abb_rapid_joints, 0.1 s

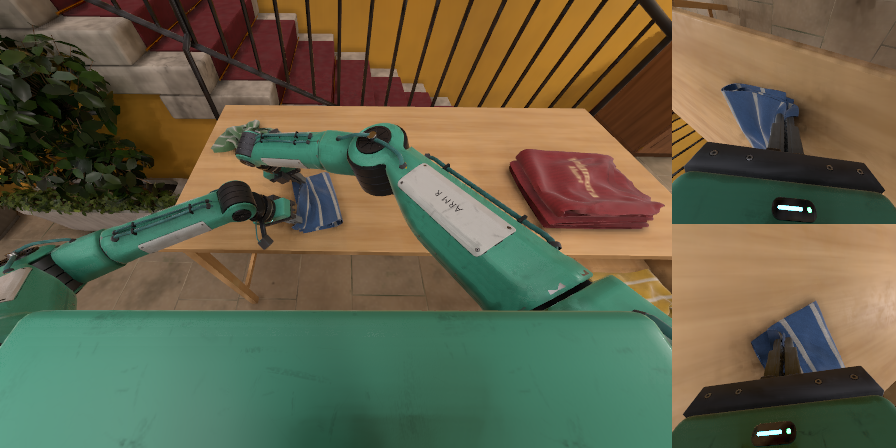R joints 82 -23 -115 40 75 -91 -114, 664 122 847, 26 -49 -83, -4 -86 50, 4. L joints 44 51 -66 123 55 -58 67, 498 120 850, 30 -49 -82, 6 86 -50, 2. Torso joints 639. Base. Head 0 57. Camera 125 2 1416, 54 0 -84, 0 -100 0
T_ROB_R: MoveAbsJ [82.4,-22.8,-115.2,40.3,75.4,-91.1,-114.4], vmax, fine, tool0;
T_ROB_R: g_MoveTo 3.5;
T_ROB_L: MoveAbsJ [43.6,50.9,-65.8,123.0,54.9,-58.3,67.5], vmax, fine, tool0;
T_ROB_L: g_MoveTo 2.1;
Set_torso [638.7];
Set_base [0.0,0.0,0.0];
Set_head [0.1,57.4];

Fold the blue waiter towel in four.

T_ROB_R: MoveAbsJ [82.6,-22.6,-115.3,40.5,75.3,-91.0,-115.3], vmax, fine, tool0;
T_ROB_R: g_MoveTo 1.4;
T_ROB_L: MoveAbsJ [43.7,50.4,-65.7,122.8,55.2,-58.7,68.2], vmax, fine, tool0;
T_ROB_L: g_MoveTo 2.8;
Set_head [0.1,57.3];
